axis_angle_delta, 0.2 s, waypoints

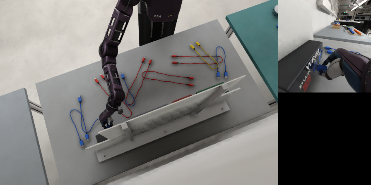R 656 -317 897, 59 15 -79, 28 -96 2, 3, tips 12 28 104, 13 50 105, 6 38 52, -9 36 47, -18 35 43. Base. Camera 829 -133 2058, -30 -1 -95, 3 100 -2

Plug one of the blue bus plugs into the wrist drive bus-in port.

position: 1.1 0.6 0.1; rotation: 0.48 0.10 -0.87 9.6; gripper: 0.0; thumb: 0.6 3.1 -1.5; index: 0.7 -3.0 -1.8; middle: 0.0 0.0 0.0; ring: 0.0 -0.1 0.0; little: 0.0 0.0 0.0
base: 0.0 0.0 0.0
